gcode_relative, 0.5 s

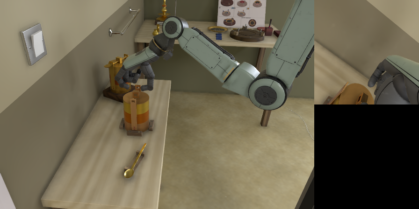R 579 -1 162, 5 2 -100, 94 32 5, 23, tips 22 27 128, 22 86 130, 8 52 90, -13 48 80. Camera 161 703 600, 36 -77 -52, -90 -43 1

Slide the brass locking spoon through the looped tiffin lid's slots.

G91 G1 X-37.3 Y83.3 Z-14.1 A-0.3 B0.2 C4.5 S23.8
